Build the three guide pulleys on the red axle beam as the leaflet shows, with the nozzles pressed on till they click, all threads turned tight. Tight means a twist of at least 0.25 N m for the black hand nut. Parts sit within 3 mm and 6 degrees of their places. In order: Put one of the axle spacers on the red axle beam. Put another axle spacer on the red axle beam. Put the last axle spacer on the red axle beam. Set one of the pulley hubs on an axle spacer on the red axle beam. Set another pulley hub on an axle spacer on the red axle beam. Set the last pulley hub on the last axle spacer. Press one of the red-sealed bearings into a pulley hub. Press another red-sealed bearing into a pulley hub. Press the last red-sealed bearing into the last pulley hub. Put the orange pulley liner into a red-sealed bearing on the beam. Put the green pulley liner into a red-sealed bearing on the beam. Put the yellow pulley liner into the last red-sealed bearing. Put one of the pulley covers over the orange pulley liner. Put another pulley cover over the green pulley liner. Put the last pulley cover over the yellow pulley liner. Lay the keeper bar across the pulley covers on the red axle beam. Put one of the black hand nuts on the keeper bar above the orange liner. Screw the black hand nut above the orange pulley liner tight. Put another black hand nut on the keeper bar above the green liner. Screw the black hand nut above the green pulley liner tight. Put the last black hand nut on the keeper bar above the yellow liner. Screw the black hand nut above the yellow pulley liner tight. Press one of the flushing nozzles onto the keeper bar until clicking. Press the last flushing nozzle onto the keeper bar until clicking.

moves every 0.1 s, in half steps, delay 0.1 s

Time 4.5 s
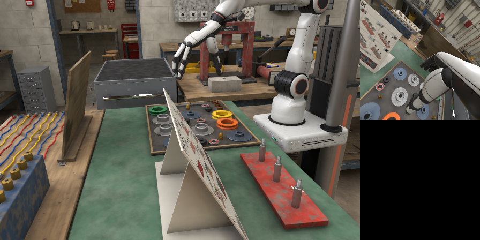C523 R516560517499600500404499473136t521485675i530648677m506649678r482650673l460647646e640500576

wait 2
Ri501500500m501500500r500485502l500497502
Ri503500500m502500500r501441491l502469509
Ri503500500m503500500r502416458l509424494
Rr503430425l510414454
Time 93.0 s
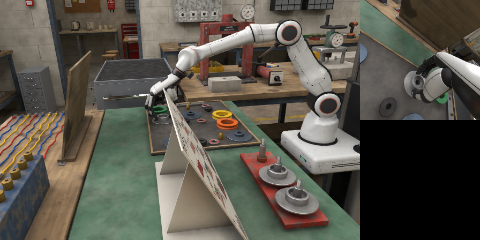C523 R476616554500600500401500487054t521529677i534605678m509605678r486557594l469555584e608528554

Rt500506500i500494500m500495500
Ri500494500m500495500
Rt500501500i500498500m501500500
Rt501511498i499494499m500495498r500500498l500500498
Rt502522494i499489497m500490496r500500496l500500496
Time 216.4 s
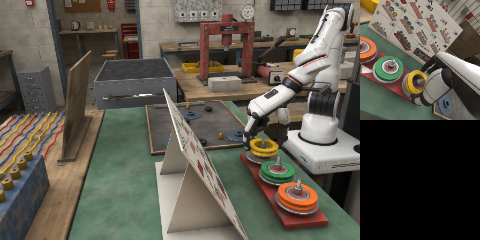C523 R565606454500600500401500488056t521514677i521619678m509563589r486560580l469559572e653514546

R499498502498498499500
R499500502
R501504502
R501506502
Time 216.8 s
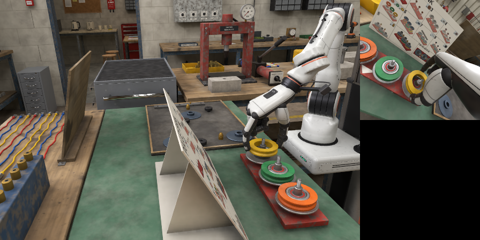C523 R565606454500600500401500487056t521514677i521619678m509563589r486560580l469559572e653514546

hold
hold
R499500504
R499496504
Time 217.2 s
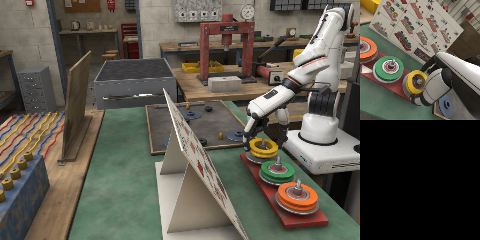C523 R565606454499600500401499487056t521514677i521619678m509563589r486560580l469559572e653514546

hold
hold
hold
R501500502
R501502502
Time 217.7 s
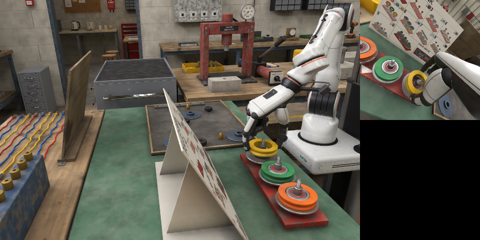C523 R565606454500600500401500487056t521514677i521619678m509563589r486560580l469559572e653514546

R499504502
hold
hold
hold
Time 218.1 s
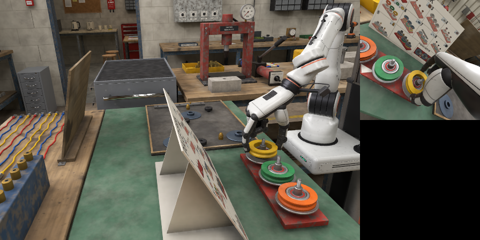C523 R565607454500600500401500487056t521514677i521619678m509563589r486560580l469559572e653514546

R501506502
R501514502
R501516502
R501512502
hold
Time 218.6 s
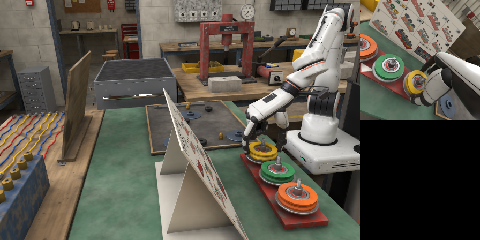C523 R565610454500600500401500487056t521514677i521619678m509563589r486560580l469559572e653514545

R499500502
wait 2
Rt501520499i501480499m500501500r500501499
Rt500507500i500493500m500501500r500501500
Rt500499500i500501500m500499500r500499500
Rt500499500i500501500m500499500r500499500
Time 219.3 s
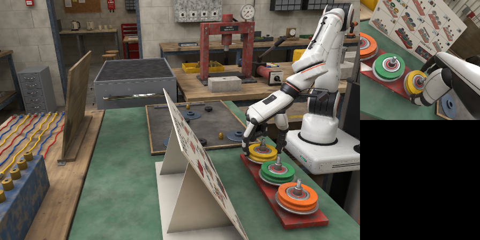C523 R565611454500600500401500487057t521513677i521620678m509564589r486561579l469559572e653514545

Rt500499500i500502500
Rt500498500i500502500
Rt500494500i500505500m500500503r500500502l500499502
Rt500493500i500506500m500499508r500499505l500499504
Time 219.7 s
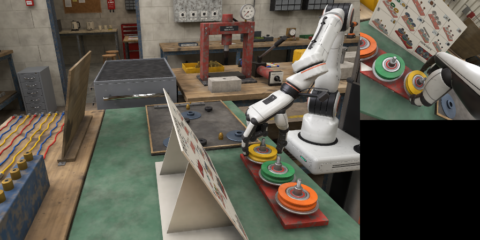C523 R565610454500600500401500487061t521511677i521623678m509563589r486560580l469559572e653514545

Rt500496500i500504500m500498510l502496506
Ri500501500m500499510r500498509l501498507
Rm500500508l501499503
Rm500501507r500499506l500500502
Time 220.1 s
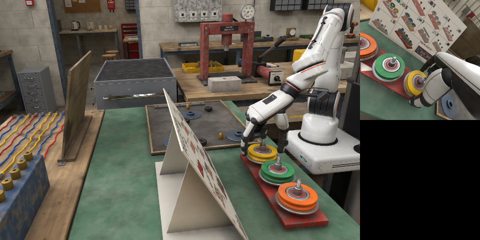C523 R565610454500600500401500487067t521506677i521628678m509561600r486558588l469556579e653514545

R500496500l500500502
R500476500m500501505r500500503l500500504
R500450500t500502500i500496500l501500504
R501422504t500508500i500491500m500500501
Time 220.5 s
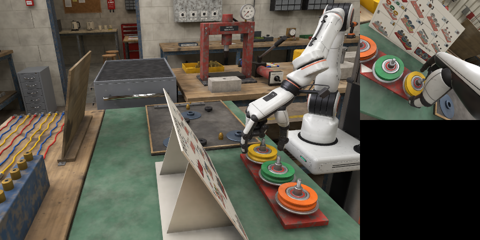C523 R565606454500600500401500487067t521506677i521627678m509562606r486557593l469556582e653514546

R501408513t500512500i500487500m500500499
R495432546500502500500t500511500i500487496
R489470582501504498500t501509497i501488488
R487504602501504498500t500509491i502488480
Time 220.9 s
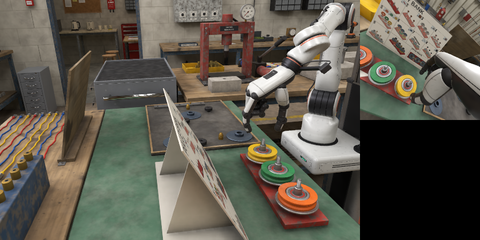C523 R564591460500600499401499488047t521518677i521611675m509562606r486557594l470556584e657514551

R486524606502504501500t501510484i502491484
R487534604502504501500t500507486i501497491
R487536604502504501500t500503491i500499498
R487538602502504501500t501505492i499502506
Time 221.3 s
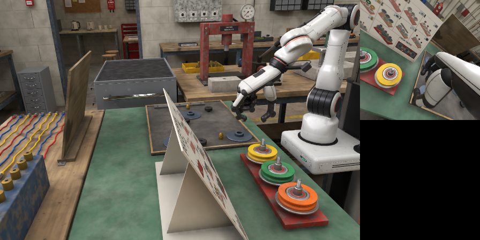C523 R562596483500600499400500490030t522530661i523601656m509562606r486557594l470556584e667515561

R487540598t502508494i499504515m500500498r500500499l500500499
R486540585502502501500t500500498i499503506m499500500r499500500l500500501
R489540570t499499503i500497496l500500501
R492536550502502501500t500504502i502489490m500500497r500500497l500500498
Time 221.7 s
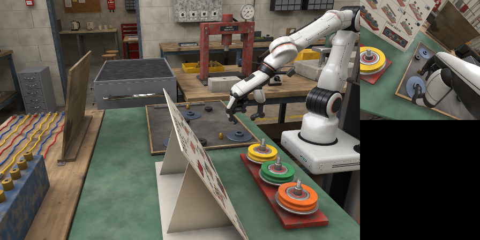C523 R559605502500600499400500492028t523534655i522604666m508562605r486557593l470556584e677518563

R495534534t501512499i503485492m501500495r500500496l501500496
R496528520t501514496i502487495r500500496l501501496
R499522512t500495498i499506498m500500503r500500503l500500502
R500514506m500500503r500500503l500500503
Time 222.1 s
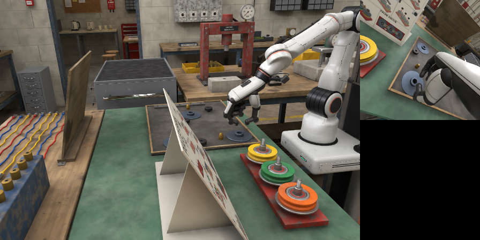C523 R558612509500600499400500492009t523545654i525588656m509562600r486557590l470556581e678518561

R501510502i499510500m500500503r500500503
R499504502m500500502r500500501l501499501
hold
hold
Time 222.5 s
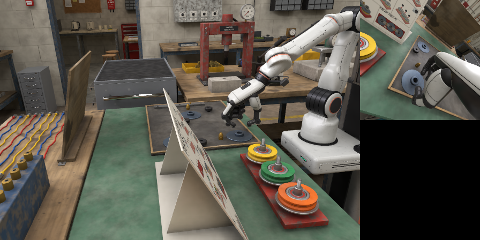C523 R557614509500600500400500492026t523534655i524600656m509562605r486557594l470555584e678518561

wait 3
R500500500
hold
R500500500
hold
hold
R493512494
R487528488
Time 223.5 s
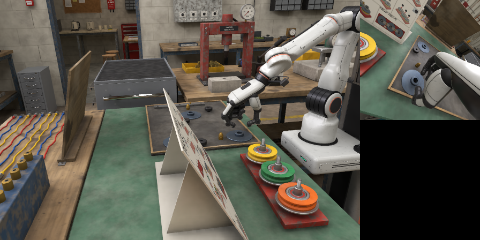C523 R557614509500600500400500492026t523534655i524600656m509562605r486557594l470555584e678518561

R490536491
R497536497t501503500i500497500
R500528500t501505500i500498500
R499520502t501508499i501495499m500500497r500501497l500501498
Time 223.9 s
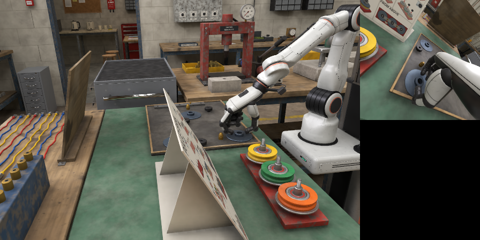C523 R555622507500600500400500492024t524535655i524598656m509562605r486557594l470555584e672516558

R501508502t500501500i500499500m499500500r500501500l500501500
Rt500503499i500496500m500500498r500500498l500500499
R502506501t500506498i500494499m500500496r500500496l501500496
Rt500508497i501492498l501501496
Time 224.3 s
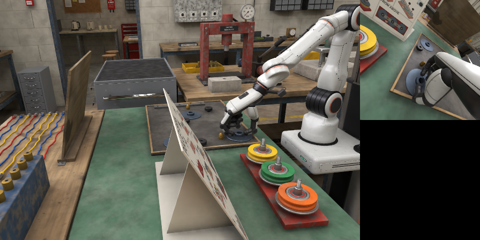C523 R555623507499600500400499492018t524539654i524595655m509562604r486557592l470556583e672516558

Rm500500495r500500496l501501496
Rt501509498i501493499m500500496r500501496l501501497
Rm500500496r500501496l500501497
Rt501509498m500500496r500501496l500501497
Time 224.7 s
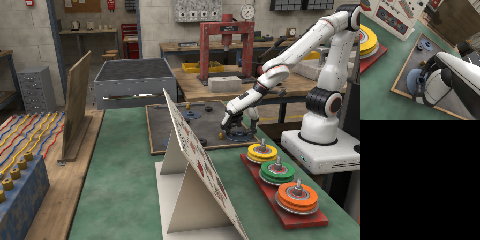C523 R556623507500600500400500492015t524541653i525592654m509562597r486558586l470557578e672516558

Ri501493498m500500496r499501496l500501497
Rm500500496r499501496l500501497
R499502502t501509497m500501496l500501497
R499484502r500502498l500501498
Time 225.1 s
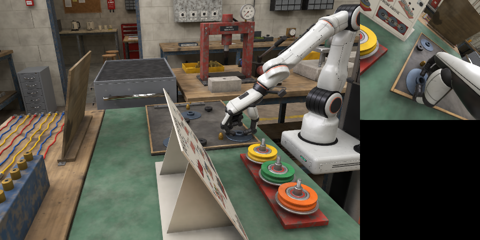C523 R556623507500600500400500492015t524541654i525592655m509562592r486559581l469559574e672516558

R500460500
R502432486t501510497i501491497m500501499r500502499
R505418466
R509422440
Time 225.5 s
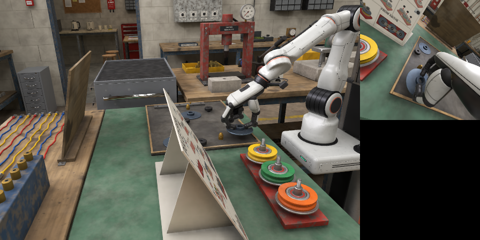C523 R556613505499600500400499493015t524541654i525592655m509563590r486560580l469559572e674517560

R513434418
R515448404
R516454399
R516462399501498498500
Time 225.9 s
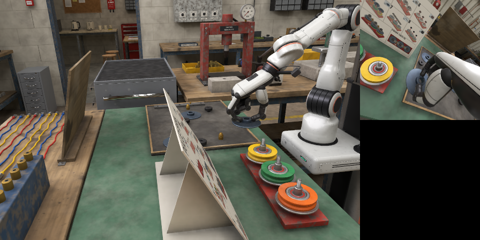C523 R559600487499600500400499493015t524541654i525592655m509564589r486561580l469559572e670516561

R517466397498496499500
R517474395
R518480393498496499500
R516490394
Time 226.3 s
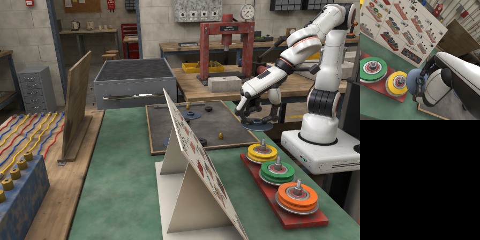C523 R562593464499600501400499491015t524541654i525592655m509564589r486561580l469559572e659514554

R516496394
R517500395498498499500
R518498393498496499500
R517496395
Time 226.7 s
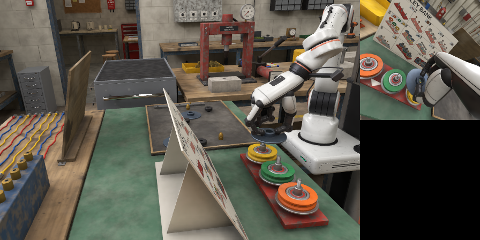C523 R566593440500600501401500490015t524541654i525592655m509564589r486561580l469559572e650515539

R516496401
R516496409496498499500
R513496416
R513496427
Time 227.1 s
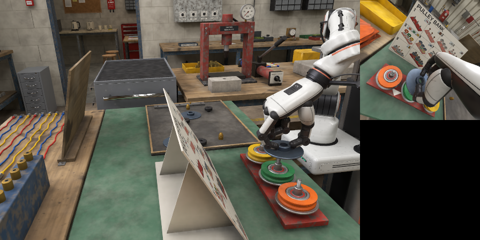C523 R569592418500600501401501489015t524541654i525592655m509564589r486561580l469559572e644519522

R512500435498498501500
R509502446
R507504454
R507506462
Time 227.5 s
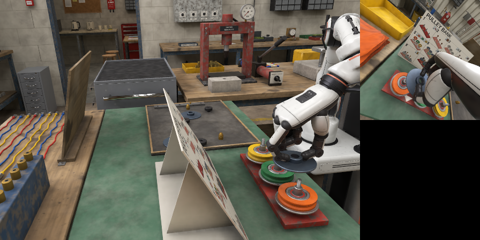C523 R571593404500600501401500488015t524541654i525592655m509564589r486561580l469559572e641525510

R506508473
R504510478
R504510485498498499500
R503510490
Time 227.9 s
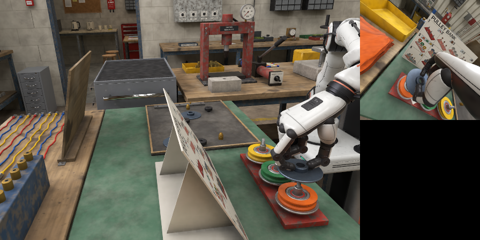C523 R572596398500600501401500488015t524541654i525592655m509564589r486561580l469559572e640529504

R501506496
R502506501
R501504502
hold
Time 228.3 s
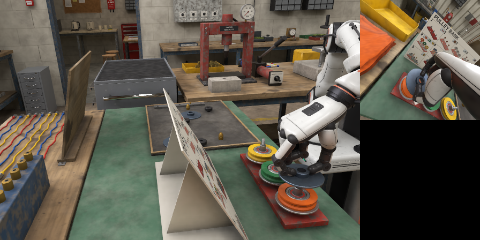C523 R572598396500600500401500487015t524541654i525592655m509564589r486561580l469559572e639529503

hold
R501498502
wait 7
R503514505
R503530505
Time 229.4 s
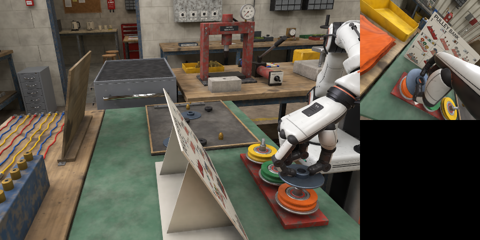C523 R572598396500600500401500487015t524541654i525592655m509564589r486561580l469559572e640529503

R501532504
R501526502
R501518502
R501514502
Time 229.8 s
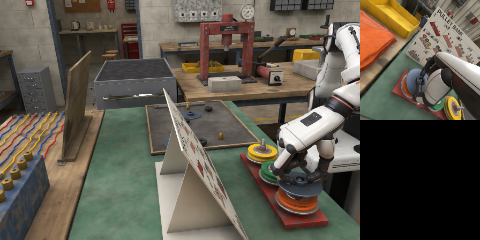C523 R572605397500600500401500487015t524541654i525592655m509564589r486561580l469559572e640529503

R501506502
hold
R501504502500500500500
hold
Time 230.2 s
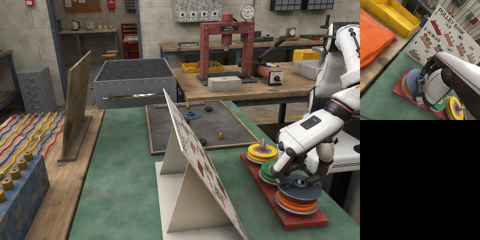C523 R572606397500600500401500487015t524541654i525592655m509564589r486561580l469559572e640529503

R501500502
R501490502
R501482502
R501478502
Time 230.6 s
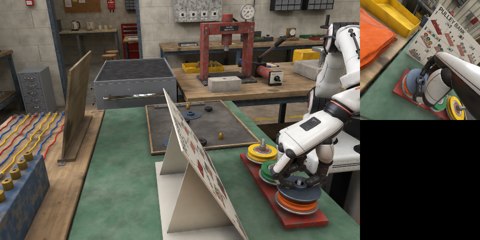C523 R572607397500600500401500487015t524541654i524592655m509564589r486561580l469559572e639529503

R501480502
hold
hold
hold
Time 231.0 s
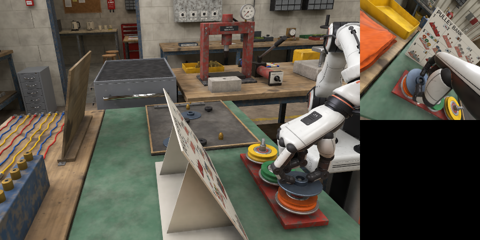C523 R573604397500600500401500487015t524541654i524592655m509564589r486561580l469559572e640529504

R501496502
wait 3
R499506502
R499514502
R499516502
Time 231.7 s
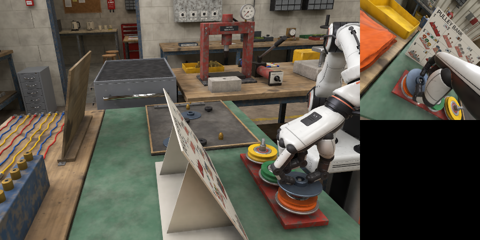C523 R572605397500600500401500487015t524541654i524592655m509564589r486561580l469559572e640529503

R499512502
R501506502
hold
hold
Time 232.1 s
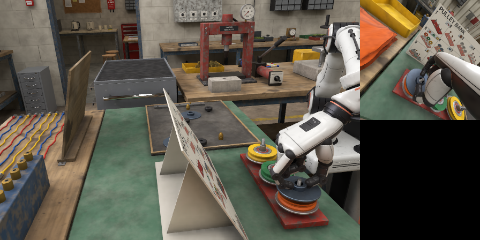C523 R572607397500600500401500487015t524541654i524592655m509564589r486561580l469559572e639529503

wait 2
R501502502
R501506502
R501510502
R501510502t502509497i502490496
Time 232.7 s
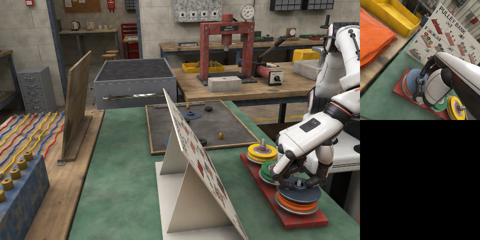C523 R572608397500600500401500487015t524541654i524592655m509564589r486561580l469559572e639529503

R501508502
R501504502
hold
hold
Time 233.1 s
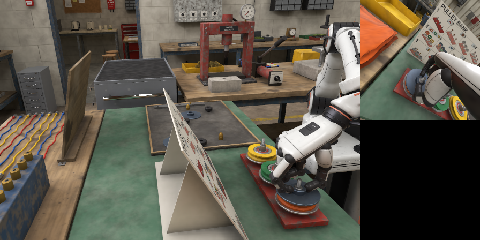C523 R572610397500600500401500487015t524541654i525592655m509564589r486561580l469559572e639530503

Rt501506499i501494498
Rt500501500i500498500
Rt500499500i500501500
Rt500499500i500501500
Rt500498500i500502500
Rt500497500i500502500
R499500502t499495500i499505500m500499504r500499502l500499502
Ri499505501m500499508r500498506l501496504
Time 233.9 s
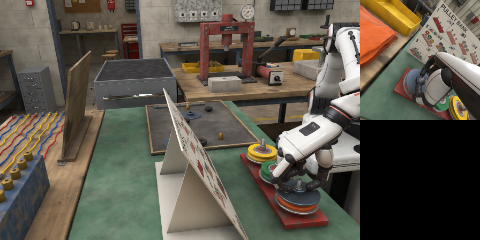C523 R573610397500600500401500487020t524538655i525595655m509564589r486561580l469559572e639530503

Rt500496500i499506501m500499508r500498505l500498506
Ri499504501m500500509r500498509
Ri499504501m500499508l501499507
Rt500500501r500499506
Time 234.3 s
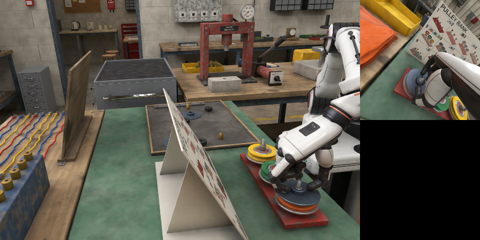C523 R572610397500600500401500487026t524534654i524599655m509562600r486557588l469557579e639530503

R501492502t500501500i499502501m500500504
R502470501i499501502m500501503r500500502l500500502
R498444506500502500500t500499500i500500501
R490424522500504500500i500498500
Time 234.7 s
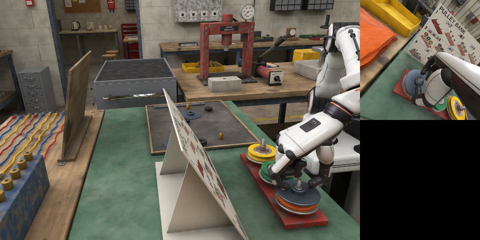C523 R572606397500600500401500487027t524534655i523602657m509562606r486557593l470555584e639529503

R477424543500508500500t500499500r500500501
R464450569500514500500
R453476591500518500500i500499499
R449494600502520501500
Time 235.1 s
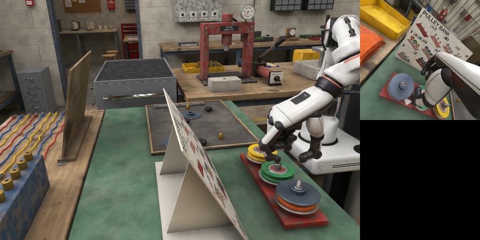C523 R567594408500600499400500495027t524533655i523600657m509562606r486557594l469555584e640526509

R449498600502520501500
R449504598502520501500
R451504598502520501500
R451504600502518501500
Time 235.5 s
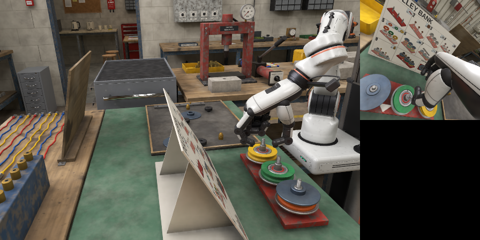C523 R555594429500600499400500510027t524533655i523600656m509562606r486557594l469555584e640521520

R449504598502518501500
R449504598502518501500
R451504598502516501500
R451504600502514501500
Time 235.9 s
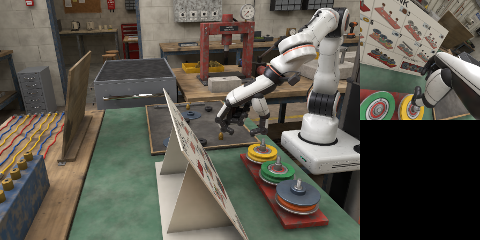C523 R544595450500600499403500523027t524533655i523600656m509562606r486557594l469555584e641518529

R449506598502512501500
R443508592502504501500
R436512586502496501500
R425516581502488501500
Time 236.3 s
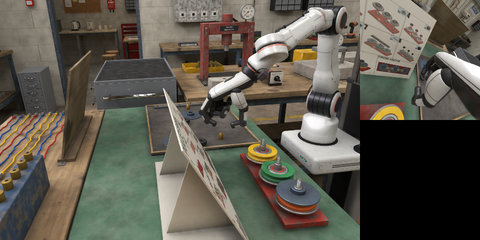C523 R532597471501600499404501528027t524533655i523600656m509562606r486557594l469555584e641517536

R419520573501482502500
R415524563501476502500
R413526556499472502500l501500500
R417526551499470502500
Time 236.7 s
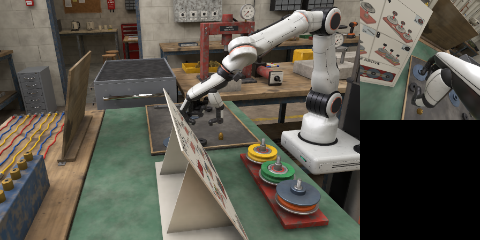C523 R515602486502600500401502513027t524533655i523600656m509562606r486557594l469555584e636517538

R425524545499474504500
R438526536499478504500
R450526529497482503500
R465524521497488503500
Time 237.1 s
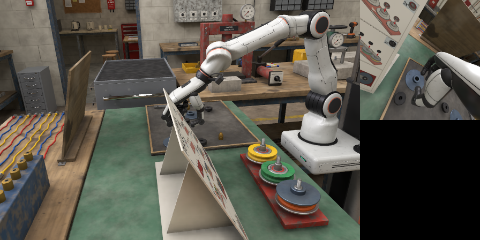C523 R499608495502600501400502494026t524533655i523600656m509562606r486557594l470555584e626520538

R477522514499492504500
R487518509499494504500
R492516506
R497510503499498502500
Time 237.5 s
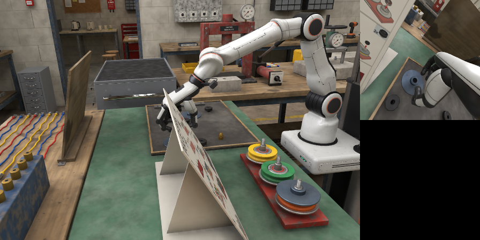C523 R494613498500600500401500487026t524533655i523600656m509562606r486557594l470555584e621522538

R500506500
hold
hold
hold
hold
